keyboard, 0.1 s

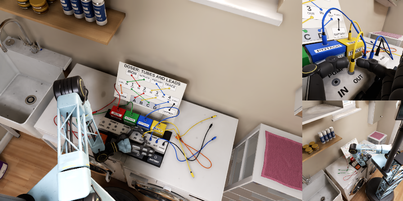R 26 1316 479, 90 7 42, 43 -4 -90, 15, tips 0 -21 158, 30 120 161, 0 18 160, -30 121 161. Base. Camera 1401, 4 88 48, 100 -5 0

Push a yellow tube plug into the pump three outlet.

> a1 s1 x1
